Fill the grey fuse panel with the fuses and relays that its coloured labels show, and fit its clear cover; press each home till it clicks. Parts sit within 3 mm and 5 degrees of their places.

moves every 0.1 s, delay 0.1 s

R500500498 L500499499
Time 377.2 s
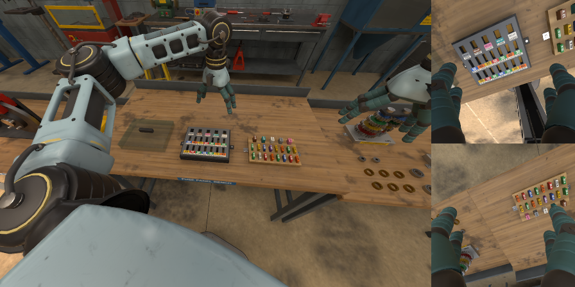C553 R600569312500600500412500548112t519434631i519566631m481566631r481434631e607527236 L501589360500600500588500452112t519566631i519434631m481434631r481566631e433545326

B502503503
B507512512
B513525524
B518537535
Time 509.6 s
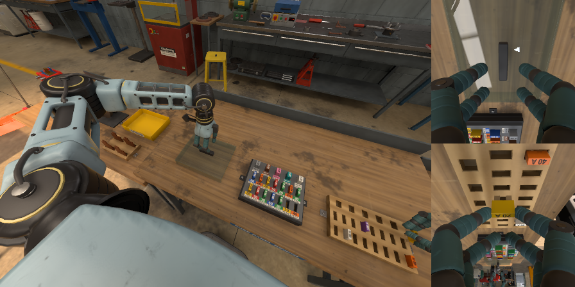C553 R635624261460590519458500409025t518479631i519521631m481513629r481487629e620558184 L492624339500600500542500591038t519527631i519473631m481473631r481527631e418557321

R432499522t500503499
R432499521t500505499i500492498m500498499r500502499
R432500521t500508498i500487496m500492497r500508497
R432500521t500511497i500482494m500488496r500512496
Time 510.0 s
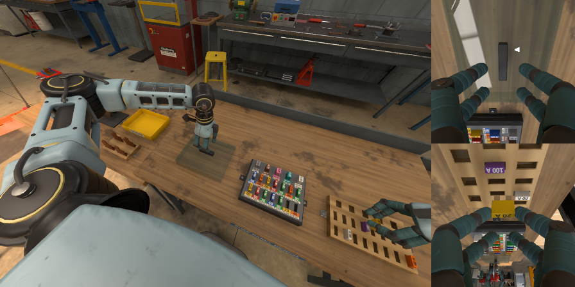C553 R612623268460590519458500409025t518480630i519521631m481514629r481485629e620559185 L492624339500600500542500591038t519527631i519473631m481473631r481527631e418557321

R432500522t500510497i500484494m500491497r500509497e506498522
R432500522i500485495m500496499r500504499e507498529
R432500522t500507498i500489497m500503501r500497501e507497533
R433500521t500505499i500492498m500505502r500495502
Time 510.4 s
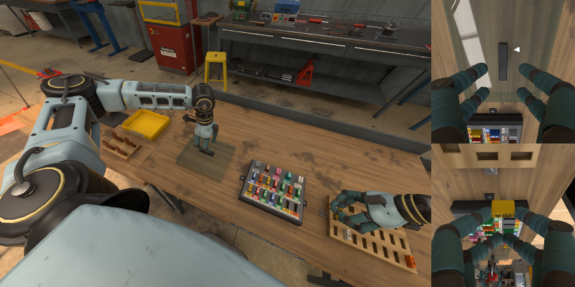C553 R589624276460590519458500409024t518480630i519520630m481507627r481493627e622559193 L492625339500600500542500591038t519527631i519473631m481473631r481527631e418558321

R434503520t500504500i500494499m500507503r500493503
R439507518t500503500i500495499m500507503r500493503
R456514513t500502500i500496499
R474518507i500496499m500504501r500496501
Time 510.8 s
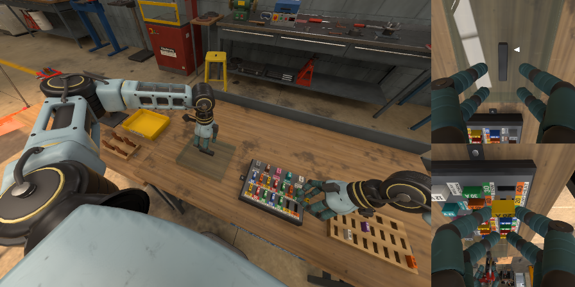C553 R567625284460590519458500409025t518480631i519521631m481514630r481486630e623559208 L492624339500600500542500591038t519527631i519473631m481473631r481527631e418557321

R489515502i500497499
Rt500501499m500503500r500497500
Ri500498499
Rt500501500
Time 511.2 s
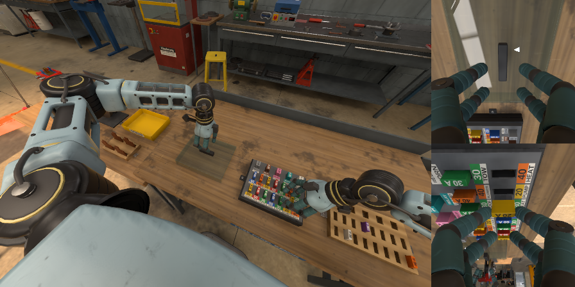C553 R563630285459589519458500409026t518479631i519521631m481517630r481483630e623560211 L492624339500600500542500591038t519527631i519473631m481473631r481527631e418557321

Rt500503500i500495499m500498500r500502500
Rt500507498i500490497m500493498r500507498
R500505499t500510496i500485495m500488496r500512496
R500511499t500508498i500489497m500493498r500507498
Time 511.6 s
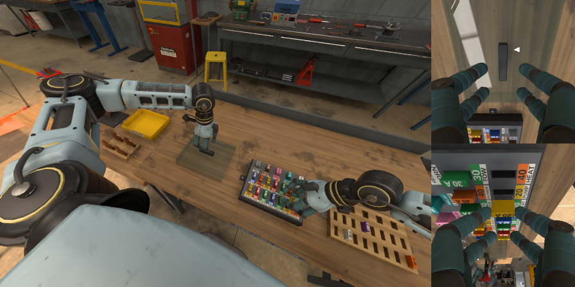C553 R563630285459589519458500409024t518480631i519521631m481512629r481488629e623561211 L492624339500600500542500591038t519527631i519473631m481473631r481527631e418557321

R499514499t500504499i500491498m500499500r500501500
R499514499t500503499i500494498m500503501r500497501
R499511499t500501499i500498499m500502500r500498500
R500507499t500499500i500501500
